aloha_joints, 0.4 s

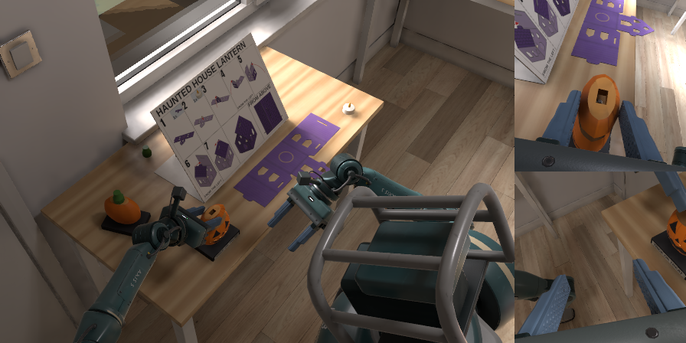R joints 34 39 -30 116 -87 77 -39, 403 -67 147, -1 82 -57, 100 1 -1, 70. L joints 83 42 -94 91 -63 32 -41, 556 44 128, 27 -78 -57, -95 -32 -1, 42. Torso joints 310. Base. Camera -96 352 1139, 53 -37 -76, -56 -83 1
[1.442, 0.726, -1.633, 1.588, -1.098, 0.566, -0.723, 0.38, 0.602, 0.678, -0.522, 2.017, -1.511, 1.344, -0.682, 0.63, 0.310, 0.000, 0.000, 0.000]

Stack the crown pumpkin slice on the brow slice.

[1.399, 0.710, -1.638, 1.568, -1.110, 0.533, -0.744, 0.34, 0.602, 0.678, -0.522, 2.016, -1.511, 1.344, -0.683, 0.63, 0.310, 0.000, 0.000, 0.000]
